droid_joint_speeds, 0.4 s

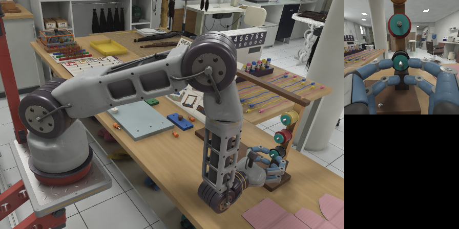R joints 48 59 116 -47 -92 93, 824 -337 105, 100 -1 9, -1 -100 0, 26, tips 18 -23 130, 18 19 131, -18 11 128, -18 -11 128. Torso joints 440. Base. Camera 119 -678 648, 54 67 -51, 81 -59 8

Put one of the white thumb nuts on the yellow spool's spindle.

[0.00, 0.00, 0.00, 0.00, 0.00, 0.00, 0.70, 0.000, -0.006, 0.000, 0.000, 0.013, 0.000, 0.000, 0.029, 0.005, 0.000, -0.031, 0.005, 0.000, 0.000, 0.000, 0.000]
